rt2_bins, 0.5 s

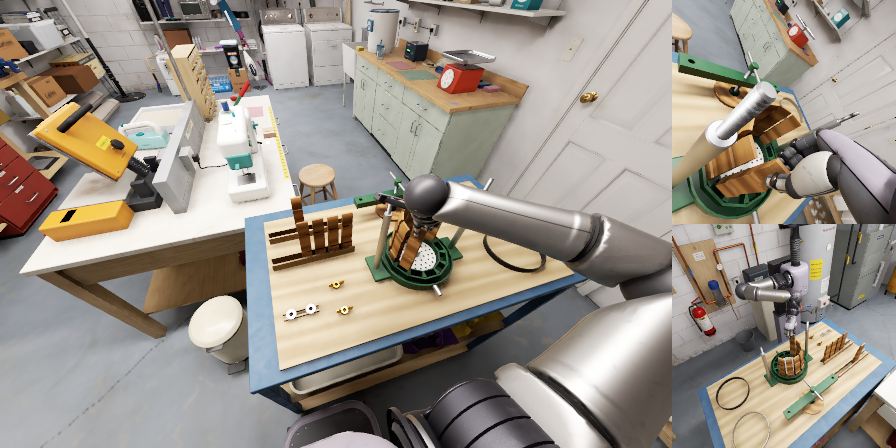R 424 -320 1077, -1 1 -100, 51 -86 -2, 5, tips 13 30 106, 18 48 103, 4 48 106, -8 34 56. Base. Head -16 47. Camera 126 -24 1500, 65 -18 -73, -27 -96 0

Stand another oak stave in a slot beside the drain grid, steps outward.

0 130 128 118 130 131 128 255 128 128 128 128 128 128 128 128 128 128 128 128 128 128 128 128 128
